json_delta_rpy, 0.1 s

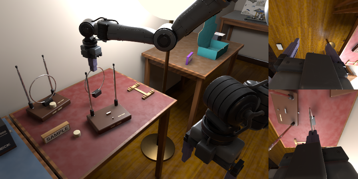R 344 -750 220, -1 -1 -100, 28 -96 0, 4. L 462 -36 280, 0 0 -100, 0 -100 0, 94. Base. Camera 769 60 698, -54 -62 -56, -76 66 0

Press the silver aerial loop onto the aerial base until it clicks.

{"right": {"position": {"x": 1.4, "y": 1.2, "z": 1.1}, "rotation": {"roll": 0.0, "pitch": 0.2, "yaw": -0.5}, "grip": 0.00}}
